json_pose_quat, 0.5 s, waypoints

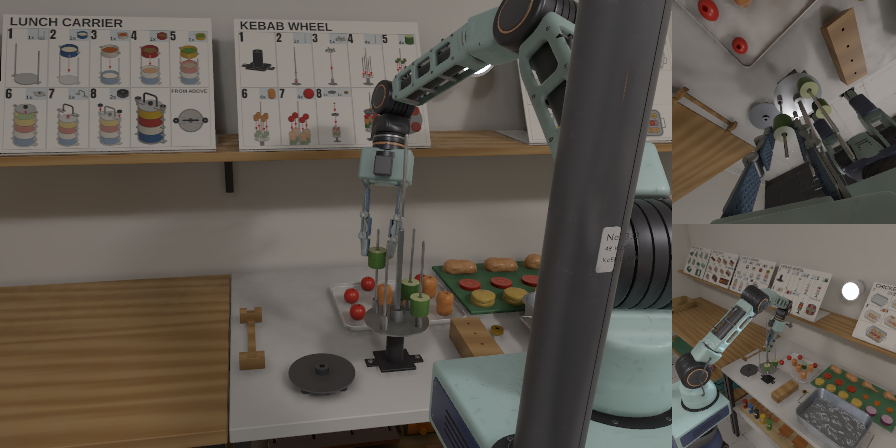R 531 110 229, -34 16 -93, -43 -90 0, 34. Base. Camera -401 375 603, 93 -18 -32, -19 -98 1
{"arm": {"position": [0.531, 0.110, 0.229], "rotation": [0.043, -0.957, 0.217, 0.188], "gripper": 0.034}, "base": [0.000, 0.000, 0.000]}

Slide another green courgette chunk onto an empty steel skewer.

{"arm": {"position": [0.530, 0.111, 0.163], "rotation": [0.041, -0.958, 0.217, 0.184], "gripper": 0.029}}
